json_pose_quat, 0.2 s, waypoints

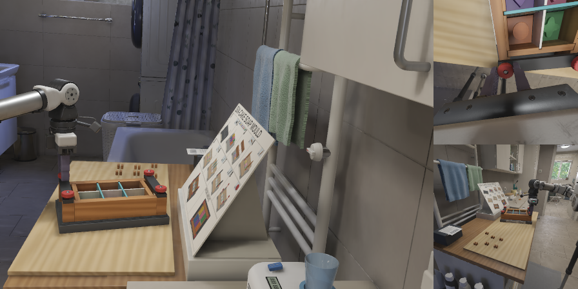R 537 -125 114, 0 0 -100, 35 -94 0, 30. Camera 760 -1424 552, 14 96 -25, 99 -13 7
{"arm": {"position": [0.537, -0.125, 0.114], "rotation": [0.000, -0.984, -0.177, -0.001], "gripper": 0.030}}

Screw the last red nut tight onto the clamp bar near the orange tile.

{"arm": {"position": [0.537, -0.124, 0.115], "rotation": [-0.001, -0.982, -0.187, 0.000], "gripper": 0.000}}
